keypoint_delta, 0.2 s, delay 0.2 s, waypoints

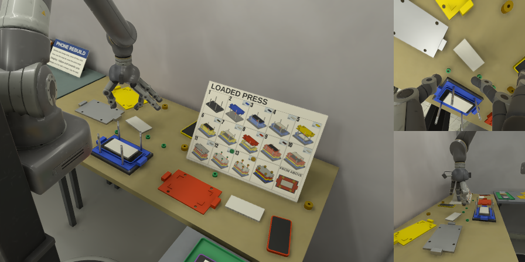R -230 669 1083, 1 100 -1, 100 -1 -1, 67, tips 0 -53 176, 30 125 157, 0 37 178, -30 125 157. Base. Camera 794, 4 58 81, 100 -7 0

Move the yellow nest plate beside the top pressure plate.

R498511535513500490486501513t500511500i500500500m500497500r500499501 B501500500
